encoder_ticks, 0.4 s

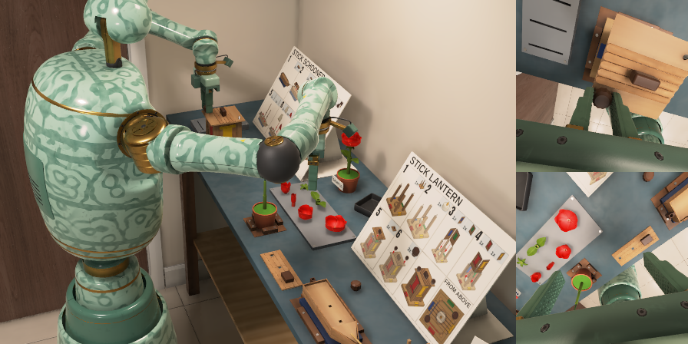R joints 117 61 -101 109 -117 113 -135, 460 -312 234, 0 0 -100, -58 -82 0, 110. L joints 120 59 -121 110 -110 89 -163, 461 311 149, 0 1 -100, -7 -100 -1, 24. Torso joints 299. Base. Camera -393 -1575 1143, 41 75 -51, 88 -48 0
3376,2747,903,3288,713,3331,515,110,3416,2714,669,3299,795,3061,196,24,299,0,0,2048

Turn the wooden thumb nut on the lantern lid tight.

3376,2747,903,3288,714,3330,515,110,3421,2712,664,3298,798,3059,135,0,299,0,0,2048
